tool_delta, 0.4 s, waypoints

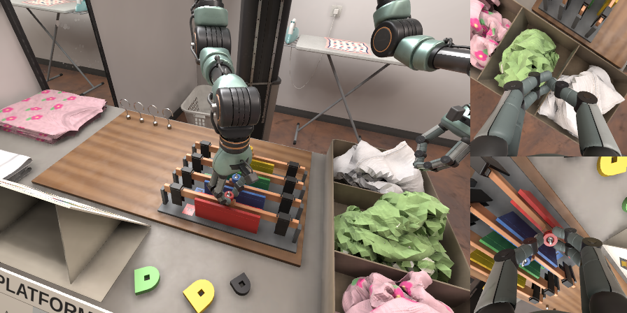R 17 449 393, 0 100 0, -84 0 -55, 12, tips 0 -15 145, 12 14 147, -12 15 146. L 456 350 424, -41 91 -10, -23 1 97, 0, tips 0 6 144, 12 -3 146, -12 -3 146. Base. Camera 1397, 4 64 76, 100 -6 0

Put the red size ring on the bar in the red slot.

R500500500500500500499t500498500i500500500m500500500 L500500500500500500500t500500500i500501500m500501500 B500500500
